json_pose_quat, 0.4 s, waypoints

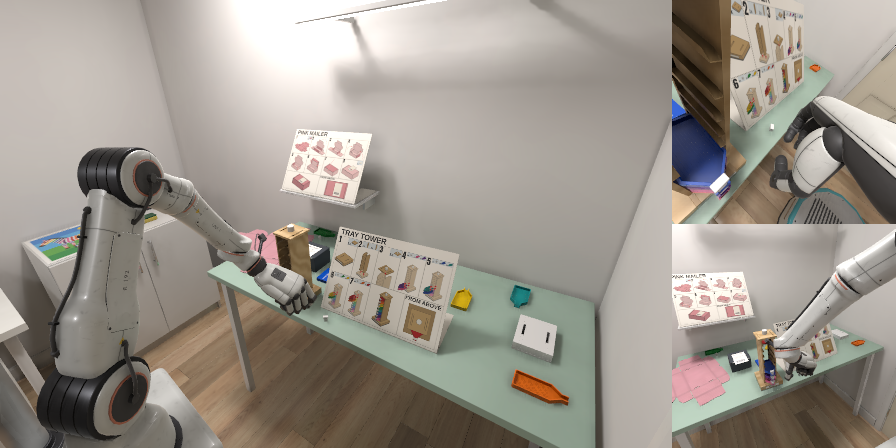R 587 144 877, 20 9 -98, 39 -92 0, 15, tips 24 41 155, 24 93 157, 9 62 105, -14 57 94, -30 56 84. Base. Camera 68 -540 1561, 66 62 -42, 66 -75 -5
{"arm": {"position": [0.587, 0.144, 0.877], "rotation": [0.023, -0.974, -0.196, -0.109], "gripper": 0.015, "thumb": [0.024, 0.041, 0.155], "index": [0.024, 0.093, 0.157], "middle": [0.009, 0.062, 0.105], "ring": [-0.014, 0.057, 0.094], "little": [-0.030, 0.056, 0.084]}, "base": [0.000, 0.000, 0.000]}

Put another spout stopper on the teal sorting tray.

{"arm": {"position": [0.637, 0.063, 0.838], "rotation": [0.038, -0.929, -0.354, -0.097], "index": [0.024, 0.092, 0.157], "middle": [0.009, 0.061, 0.105]}}
